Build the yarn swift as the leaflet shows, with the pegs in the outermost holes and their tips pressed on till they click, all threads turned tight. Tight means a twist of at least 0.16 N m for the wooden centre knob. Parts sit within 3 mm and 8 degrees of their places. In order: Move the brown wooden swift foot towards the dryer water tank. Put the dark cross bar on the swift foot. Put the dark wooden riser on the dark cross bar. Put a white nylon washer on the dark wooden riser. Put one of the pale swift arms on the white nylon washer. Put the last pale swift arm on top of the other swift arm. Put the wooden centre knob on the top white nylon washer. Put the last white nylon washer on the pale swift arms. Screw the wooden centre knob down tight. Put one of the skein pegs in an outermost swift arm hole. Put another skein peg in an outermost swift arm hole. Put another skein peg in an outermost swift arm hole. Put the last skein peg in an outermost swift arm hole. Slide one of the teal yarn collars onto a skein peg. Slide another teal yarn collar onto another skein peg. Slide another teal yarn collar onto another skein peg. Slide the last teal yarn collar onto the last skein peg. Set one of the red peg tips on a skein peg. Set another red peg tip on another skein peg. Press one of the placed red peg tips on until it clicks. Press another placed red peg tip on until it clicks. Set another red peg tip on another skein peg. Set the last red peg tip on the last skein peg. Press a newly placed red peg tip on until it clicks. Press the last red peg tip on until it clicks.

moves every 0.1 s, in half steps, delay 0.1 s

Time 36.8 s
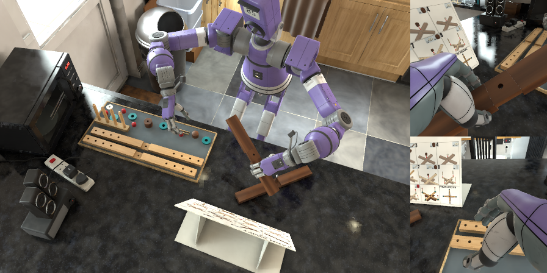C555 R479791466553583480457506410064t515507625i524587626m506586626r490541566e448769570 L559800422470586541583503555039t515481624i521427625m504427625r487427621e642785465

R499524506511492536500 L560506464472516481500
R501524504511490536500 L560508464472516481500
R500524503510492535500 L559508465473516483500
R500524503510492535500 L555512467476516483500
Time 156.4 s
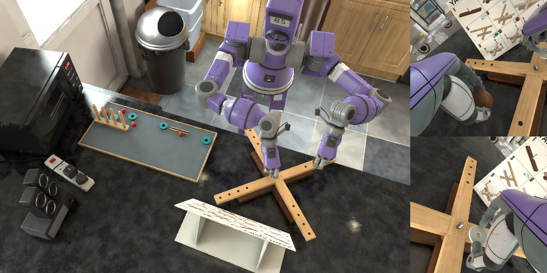C555 R573809420500600500511500401017t517524607i517568608m506544563r490543556e506766486 L615788421500600500534500594027t516474624i524431625m506433625r490457555e681770482

R516516491
R505510496
hold
hold
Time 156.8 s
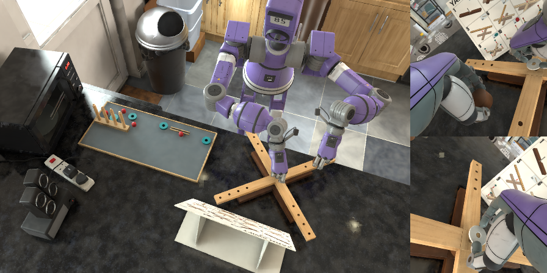C555 R578812417500600500509500400017t517524607i517568608m506544563r490543556e513767484 L615788421500600500535500594027t515474624i524431625m506433626r490457555e681770482

hold
hold
R497504500
R500506500
R500508500
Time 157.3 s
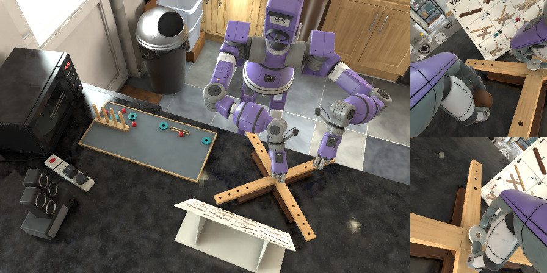C555 R578813417500600500509500400017t517524607i517568608m506544563r490543556e512767484 L615788421500600500535500594027t515474624i524431625m506433626r490457555e681770482

R500508500
R500508500
R500506500
R500508500
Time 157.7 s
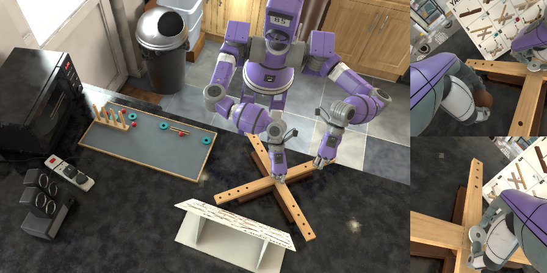C555 R578814417500600499509499400017t517524607i517568608m506544563r490543556e512768484 L615788421500600500535500594027t515474624i524431625m506433626r490457555e681770482

R500510500
R500512500
R500512500
R500508500
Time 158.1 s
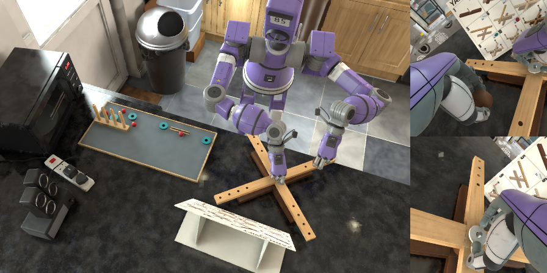C555 R578817417500600500509500400017t517524607i517568608m506544563r490543556e512769484 L615788421500600500535500594027t515474624i524431625m506433626r490457555e681770482

R500506500 Lt502489498m499506498
hold
hold
hold
